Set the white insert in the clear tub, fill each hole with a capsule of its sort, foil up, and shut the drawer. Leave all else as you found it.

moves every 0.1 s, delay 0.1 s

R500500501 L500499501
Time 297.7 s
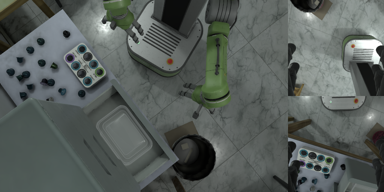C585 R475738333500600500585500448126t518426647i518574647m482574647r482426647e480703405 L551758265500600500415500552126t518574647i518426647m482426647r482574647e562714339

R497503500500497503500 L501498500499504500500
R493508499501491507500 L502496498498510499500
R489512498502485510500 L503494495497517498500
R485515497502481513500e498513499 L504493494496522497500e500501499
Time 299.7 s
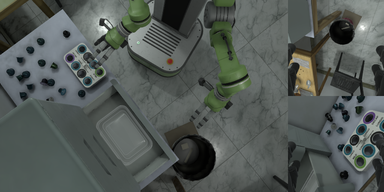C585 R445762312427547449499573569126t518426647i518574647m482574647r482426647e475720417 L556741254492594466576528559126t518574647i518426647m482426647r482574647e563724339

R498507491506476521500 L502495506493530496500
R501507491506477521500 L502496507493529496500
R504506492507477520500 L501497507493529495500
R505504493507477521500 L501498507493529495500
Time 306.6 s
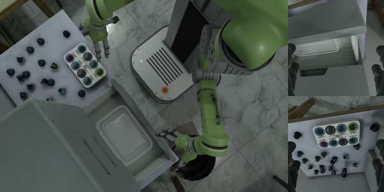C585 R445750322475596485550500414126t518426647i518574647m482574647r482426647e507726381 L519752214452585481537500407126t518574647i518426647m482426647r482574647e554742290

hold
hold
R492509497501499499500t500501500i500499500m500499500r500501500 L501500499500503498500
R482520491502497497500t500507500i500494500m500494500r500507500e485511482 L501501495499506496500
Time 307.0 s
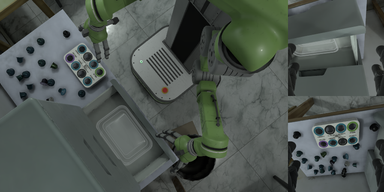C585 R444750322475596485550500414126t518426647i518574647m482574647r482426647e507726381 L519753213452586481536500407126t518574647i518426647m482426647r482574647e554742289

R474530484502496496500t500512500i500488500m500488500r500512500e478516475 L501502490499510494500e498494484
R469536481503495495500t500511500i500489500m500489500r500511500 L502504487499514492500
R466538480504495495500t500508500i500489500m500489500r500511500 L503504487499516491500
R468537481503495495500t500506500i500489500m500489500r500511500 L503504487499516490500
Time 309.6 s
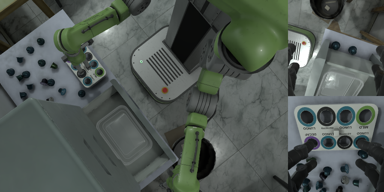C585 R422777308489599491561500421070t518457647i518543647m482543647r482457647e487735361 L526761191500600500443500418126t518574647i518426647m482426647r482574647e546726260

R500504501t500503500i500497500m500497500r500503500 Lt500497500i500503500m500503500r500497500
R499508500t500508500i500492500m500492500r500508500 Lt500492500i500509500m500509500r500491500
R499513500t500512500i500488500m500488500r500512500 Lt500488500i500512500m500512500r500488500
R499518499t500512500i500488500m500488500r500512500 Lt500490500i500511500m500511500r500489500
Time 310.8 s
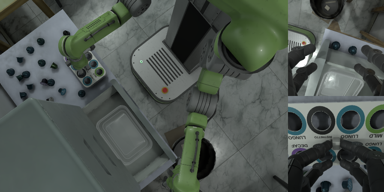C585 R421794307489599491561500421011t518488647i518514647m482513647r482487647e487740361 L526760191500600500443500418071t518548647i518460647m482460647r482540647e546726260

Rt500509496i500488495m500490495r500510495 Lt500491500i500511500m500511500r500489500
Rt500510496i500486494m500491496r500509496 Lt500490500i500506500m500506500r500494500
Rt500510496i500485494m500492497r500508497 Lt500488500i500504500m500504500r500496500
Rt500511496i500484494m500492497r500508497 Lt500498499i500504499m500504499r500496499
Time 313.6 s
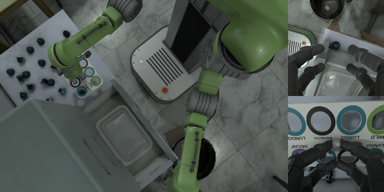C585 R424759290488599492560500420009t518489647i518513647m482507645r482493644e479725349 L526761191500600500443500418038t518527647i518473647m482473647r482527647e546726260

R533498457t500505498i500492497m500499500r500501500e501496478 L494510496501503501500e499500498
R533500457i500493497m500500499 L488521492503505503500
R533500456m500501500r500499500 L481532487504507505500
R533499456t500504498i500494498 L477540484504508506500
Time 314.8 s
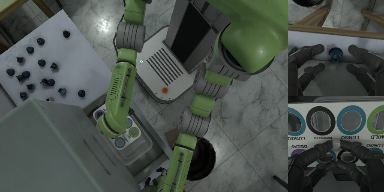C585 R463761238488599493560501420008t518489647i518513647m482506644r482494644e484716316 L509791179488598514426501433038t518527647i518473647m482473647r482527647e540731244

R513512481t500506498i500492497m500499500r500501500
R508506488
R504504496t500507497i500490496m500497499r500502499
R500500500t500506497i500491497m500498499
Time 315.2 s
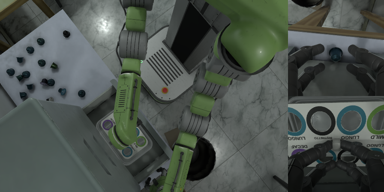C585 R471768227488599492560501420009t518489647i518514647m482507645r482493645e487713309 L509791179488598514426500433038t518527647i518473647m482473647r482527647e540732244

Rt500505498i500493498m500500499r500501500
Rr500499500
Rt500506498i500491497m500498500r500502500
Ri500490496m500497499r500503499
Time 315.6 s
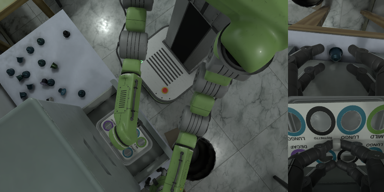C585 R471768227488599492560500420009t518489647i518514647m482507645r482493645e487713309 L509790179488598514426500433038t518527647i518473647m482473647r482527647e540732244

R500502501t500507497e499506497 L499504503e500498499
R498506500t500506498i500491497m500498499r500502499 L496512506
R496513500t500505498i500493498m500501500r500500499 L494519508500500500500
R495521499t500504498i500494498r500499500 L494523509
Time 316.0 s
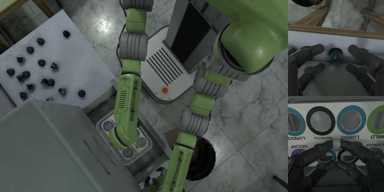C585 R470770226489599492560500420009t518489647i518514647m482507645r482493645e486715308 L508793180488598514426500433038t518527647i518473647m482473647r482527647e540732245

R496525498i500494498m500501501r500498501 L495520507
R497524499r500500501 L497514505
R499523501t500506498i500490496m500497499r500503499 L499507503t500494500i500506500m500506500r500494500
R500521502t500507497m500496498r500504498 L500503503t500488500i500511500m500511500r500489500
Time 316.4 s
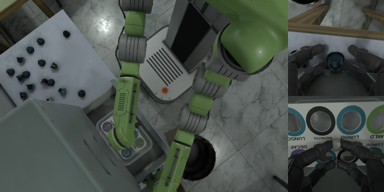C585 R468781225489599492560500420009t518489647i518514647m482508645r482492645e485718307 L505802182488598514426500433038t518527647i518473647m482473647r482527647e539734246

R501518502 L500501502t500491500i500509500m500509500r500491500
R500514502t500506498i500492497m500499499r500501499 Lt500496498i500506498m500506498r500494498
R500509501t500503499i500496499 Lt500494497i500509496m500511496r500490496
R500505501t500499500i500499500m500500501r500500501 Lt500494497i500510496m500512495r500488495
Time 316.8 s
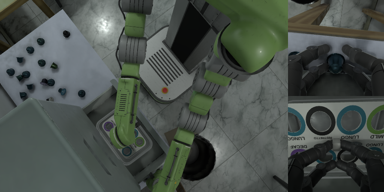C585 R469789225489599492560500420009t518489647i518514647m482507645r482493644e485720307 L505803182488598514426500433018t518516646i518483646m482480647r482519647e539735246

R500502501i500501500m500501500r500499500 Li500507498
Rt500498500i500502500m500502500r500498500 Lm500511497r500489497
R500500502t500498500i500502500m500503500r500497500 L501498500m500511497
Rt500497500i500503500m500503500r500497500 L502498496
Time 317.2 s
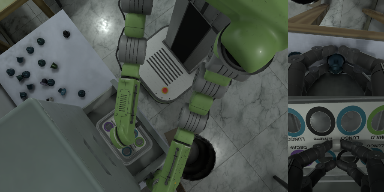C585 R468791225489599492560500420012t518487647i518515647m482508645r482492645e485720307 L505803182488598514426500433003t518511643i518492643m482482646r482519646e539735246

Rt500492500i500507500m500510501r500490501 L502498492
Rt500488499i500512499m500515501r500485501 L503498490m500511496r500489496
Rt500485499i500516499m500519501r500481501 L503498490
Rt500486500i500514500m500517501r500483501 L503499492
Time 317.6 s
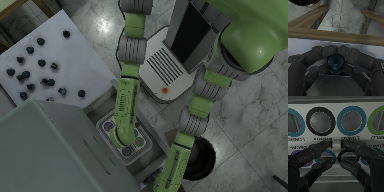C585 R468791225489599491560500420027t518479647i518522647m482517646r482483646e485720307 L506803179488598514426500433003t518511643i518492643m482482646r482519646e539733243

Ri500508500 L502499495t500501501i500498501m500509497r500490497
Rt500496500m500506500 L501499498t500506502i500493502m500503498r500497498
Rr500497500 Lt500512503i500486503m500497500r500503500
Lt500512502i500486503m500495500r500506500
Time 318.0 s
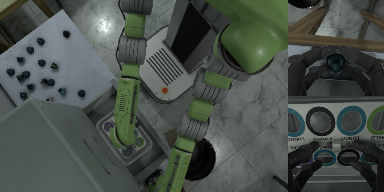C585 R468791225489599491560500420053t518465647i518535647m482534647r482467647e485720307 L507803176487598514426500433007t518513644i518490644m482481646r482519646e539731240

Lm500494501r500506501
Lm500496501r500504501
Lr500501500
hold
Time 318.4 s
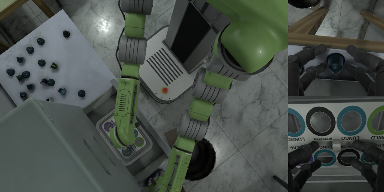C585 R468791225489599491560500420054t518465647i518535647m482535646r482465646e485720307 L507803176488598514426500433031t518524646i518477646m482476647r482524647e539731240

R501496502
R501491502
R501484503499501499500
R502477505498503497500
R502474509497505493500 L499498504
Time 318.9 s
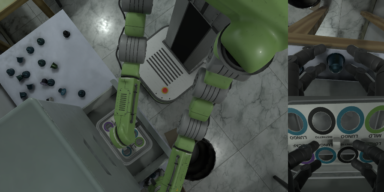C585 R469788225489599491560500420054t518465647i518535647m482535646r482465646e485720308 L507803176488598514426500433033t518524646i518476647m482475647r482524646e539731240

R501473511495507489500 L496497507499500499500
R500474514494509487500 L493497509498500498500t500495500i500505500m500506499r500496500
R499475515494510486500 L492497509497500498500
R500476514493509486500 L495498507t500495500i500505500m500506500r500496500
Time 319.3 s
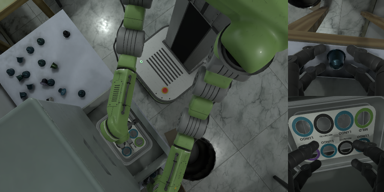C585 R470776229502599484550485414054t518465647i518535647m482535646r482465646e483720315 L505803178489599513426500433030t518523646i518477647m482476647r482524646e538732243

R501476514493510486500 L498499504t500495500i500505500m500505500r500496500
R500477515493510485500 L500500502t500495500i500505500m500504500r500496500
R498479515493510485500 L500500501t500495500i500505500m500505500r500496500
R493484518493510485500e494508521 Lt500495500i500505500m500505500r500496500e499498499
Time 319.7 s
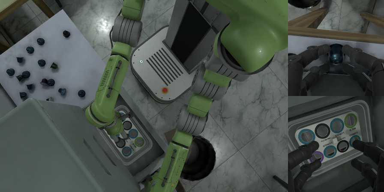C585 R470765235520594472531467411054t518465647i518535647m482535646r482465646e480721325 L504803179490599511426500433017t518516646i518483647m482483646r482518646e538733244

R488490522493510486500 Lt500496500i500505500m500505500r500496500
R485494524493509486500 Lt500495500i500505500m500505500r500496500
R484495525493509485500 Lt500495500i500505500m500505500r500495500
R484496525493510485500 Lt500495500i500505500m500505500r500495500
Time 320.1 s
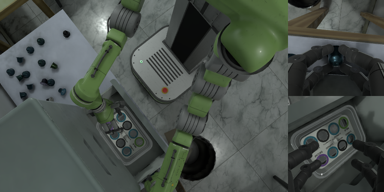C585 R466760243534585459509453412054t518465647i518535647m482535646r482465646e478725336 L504803179490599511426500433005t518510646i518489647m482489647r482514646e538733244

R484497525493510486500 Lt500495500i500505500m500505500r500495500
R484496525493510486500 Li500504500m500505500r500495500
R484496524493510486500 Lt500498499i500505498m500505498r500496499
R484497524493509486500 L502496499t500494497i500509495m500509495r500492496
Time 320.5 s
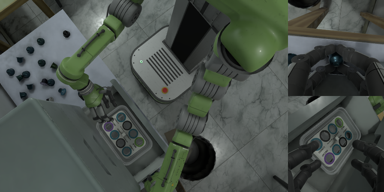C585 R458758253544571444484445418054t518465647i518535647m482535646r482465646e479728348 L504803179490599511426500433000t519506647i518493648m482492648r482510647e538733244

R484497524493509486500 L504491496t500493496i500511494m500510494r500491495
R484497525493510486500 L506481493500500501500t500492497i500512495m500510496r500490496
R484497525493510486500 L510470491501501502500t499492496
R485497525493510486500 L511460493504502505500m500510496
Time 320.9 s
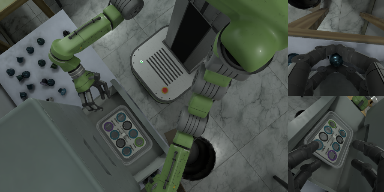C585 R452756262548556432463443427054t518465647i518535647m482535646r482465646e481730355 L505800178490599511426500433000t519506647i518494646m482495645r482507646e538732243

R486497524493509486500 L509453498506503509500t499491496i500512494r500490495
R488497520494508488500 L507449501508504512500i500513494m500511495r500489495
R491498515495506491500e502500503 L507446503510504513500e509480483
R494499509497504495500e501504502 L507446503510505513500
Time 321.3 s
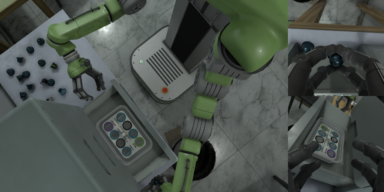C585 R444754273546537419439447441054t518465647i518535647m482535646r482465646e483731360 L509779176478596519423495436000t519506647i518494647m482495646r482507646e542725238

R498499504e500503501 L506447503509505513500e505480489
L502452509510505514500
L496463517511505514500
L487476528510504513500
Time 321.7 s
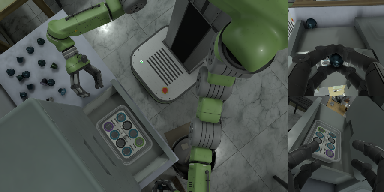C585 R443754275545532417435448444054t518465647i518535647m482535646r482465646e484732361 L511756178461586533421487440000t519506647i518494647m482495646r482507646e546712233

L478490539510505513500
L472498545510505514500
L470500546510505514500
L471501546510504514500
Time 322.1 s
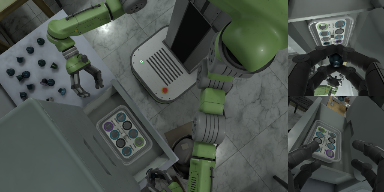C585 R443754275545533417435448444054t518465647i518535647m482535646r482465646e484732361 L501750193448571547420479443000t519506647i518494647m482495646r482507646e547706240

L471501547510504514500
L472501547509505514500
L471502547509505514500
Re499501500 L471502546510505514500e496513521
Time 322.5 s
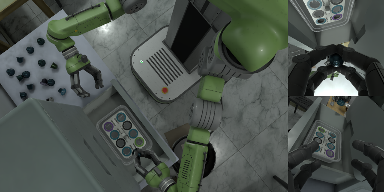C585 R443754275545533417435448444054t518465647i518535647m482535646r482465646e484732361 L488750213439552559422470445000t519506647i518494647m482495646r482507646e545711251

L471502546510505514500e496514521
L471502546509504514500e496515521
L471502547509504513500
L471501547510504514500
